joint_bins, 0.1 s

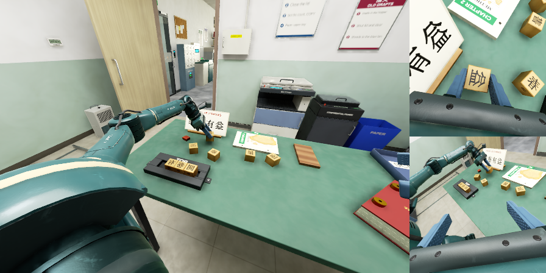R joints 56 35 -17 119 -79 85 -3, 399 -82 292, 14 87 -46, 97 -21 -12, 110. L joints 77 58 -75 52 -67 72 -62, 599 446 60, 37 -45 -82, -77 -64 0, 42. Torso joints 353. Base. Camera 98 58 443, 65 55 -53, 65 -76 0

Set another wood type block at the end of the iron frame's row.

128 128 128 128 128 128 128 255 131 141 126 152 119 119 158 74 128 128 128 128
